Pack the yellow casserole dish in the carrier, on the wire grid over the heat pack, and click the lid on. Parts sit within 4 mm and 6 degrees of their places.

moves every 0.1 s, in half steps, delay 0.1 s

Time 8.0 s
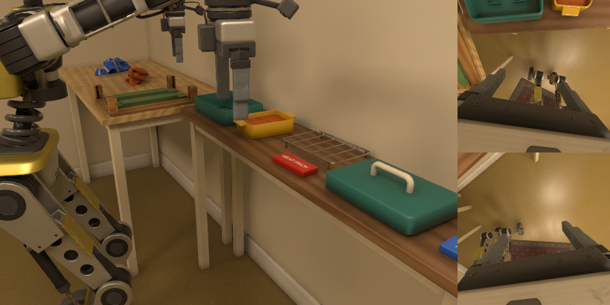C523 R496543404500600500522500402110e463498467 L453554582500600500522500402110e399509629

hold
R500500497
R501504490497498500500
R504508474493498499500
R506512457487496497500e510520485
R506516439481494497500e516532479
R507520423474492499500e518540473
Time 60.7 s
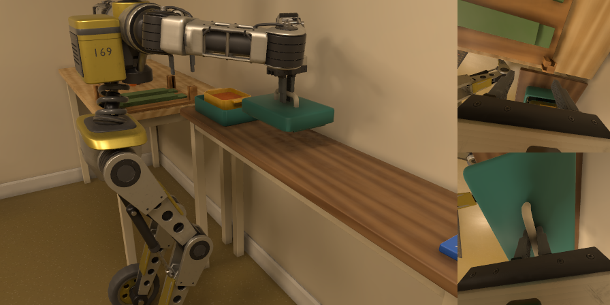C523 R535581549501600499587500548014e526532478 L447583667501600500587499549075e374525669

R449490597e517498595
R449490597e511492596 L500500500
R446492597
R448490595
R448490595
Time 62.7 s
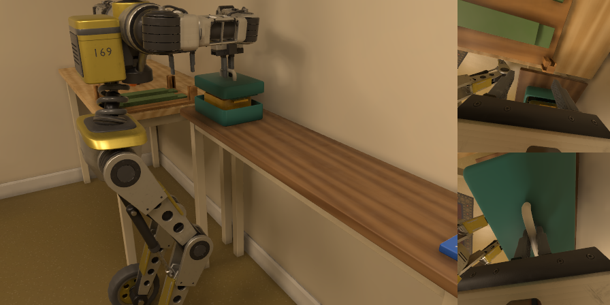C523 R493579628501600500587499549014e506529557 L447583667501600500587499549075e374525669

hold
R497516497499500501500
R496534496
R497538497
R499532499
R500526500
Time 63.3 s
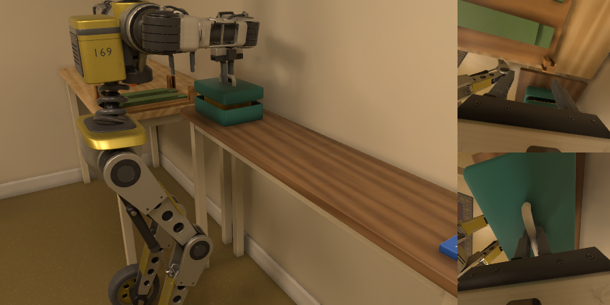C523 R492585628500600500587500549014e506532557 L447583667501600500587499549075e374525669

R500522500
R500518500
R501520499
R501528499
R501536499
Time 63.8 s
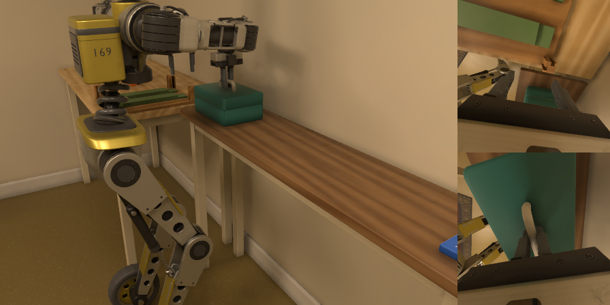C523 R492589628500600500587500549014e505534557 L446583667501600500587499549075e374525669

R501536499
R501534499
hold
hold
R501522499
R501510499
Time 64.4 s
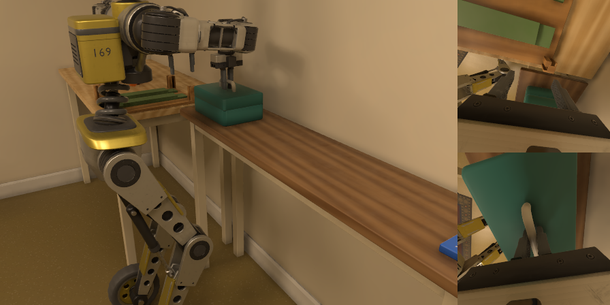C523 R492590628500600500587500549014e505535557 L446583667501600501587499549075e374525669

R501502499
R501494499
R501492499
R501488499
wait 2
R501490499500500500540
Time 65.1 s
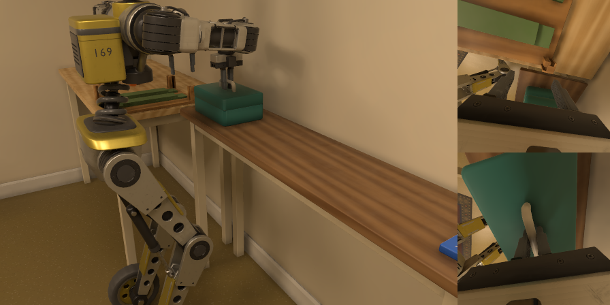C523 R492590628500600500587500549014e505535557 L447583668501600500587499549075e374525669

R501490499500500500540
R501496499499500501540
R500502500497500500522
hold
hold
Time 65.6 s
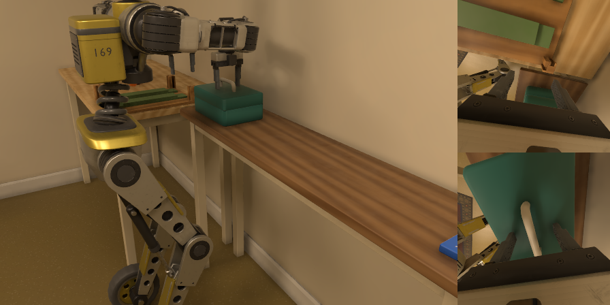C523 R492589628500600499587501549076e505535557 L447583667501600500587499549075e374525669

R500492500
R499476501
R499460501e501476501
R500450500e504468498
R503438487e514466491
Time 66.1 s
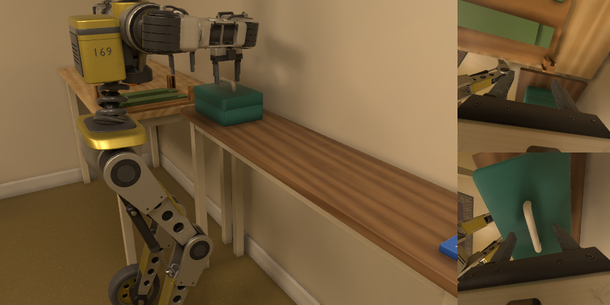C523 R492583628500600499587500549076e505532558 L446583667501600500587499549075e374525669

R505428464501500501500e534464471
R508434437e549474450
R513452413500500500500e560488433
R513470410e554496430
R511482424
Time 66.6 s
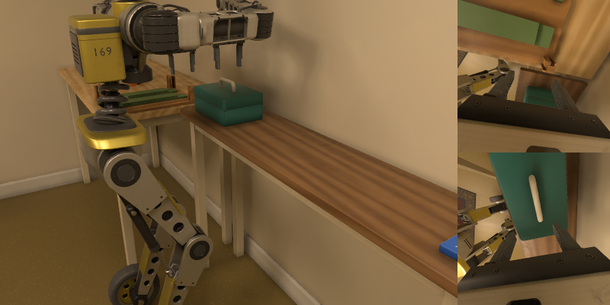C523 R494568613500600500587500550076e515525548 L447583667501600500587499549075e374525669

R507488447
R502494470e514490475
R501498487e505488491
Re502490494
hold
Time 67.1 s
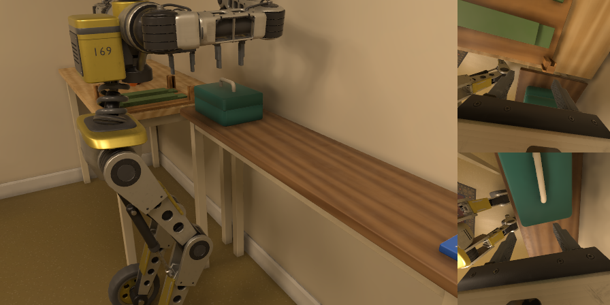C523 R495565604500600500587500550076e521523537 L446583667501600500587499549075e374525669

hold
hold
R500500500
hold
hold
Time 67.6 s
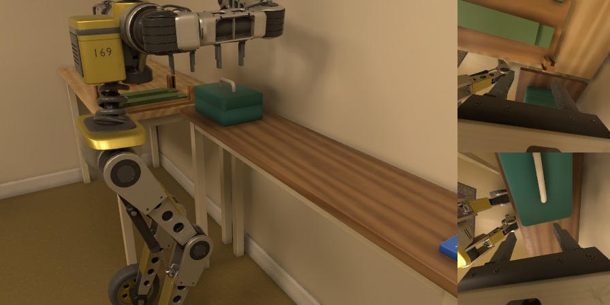C523 R495565603500600500587500550076e521522537 L447583667501600500587499549075e374525669

hold
hold
hold
hold
hold
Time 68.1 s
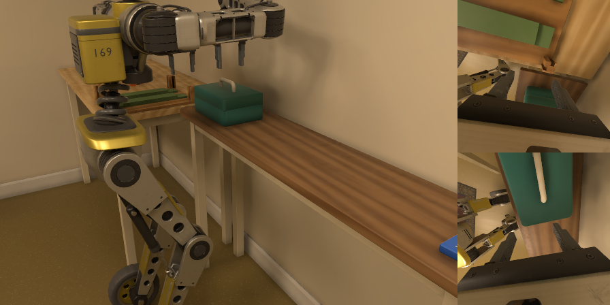C523 R495565603500600500587500550076e521523537 L447583667501600500587499549075e374525669

done
